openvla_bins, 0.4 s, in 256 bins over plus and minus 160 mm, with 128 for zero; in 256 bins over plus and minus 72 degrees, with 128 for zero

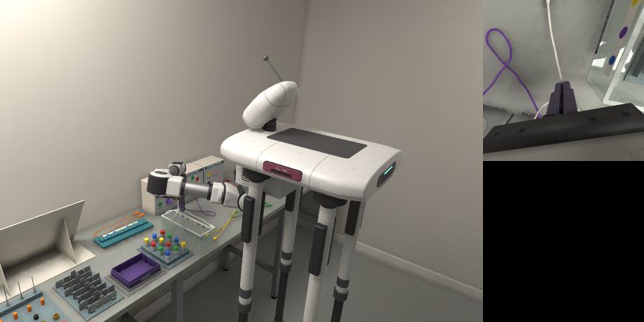R -307 249 1797, 4 95 32, -22 32 -92, 3. Base. Camera 966, 6 -93 -35

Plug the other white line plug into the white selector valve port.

128 128 128 128 128 128 74 128 128 128
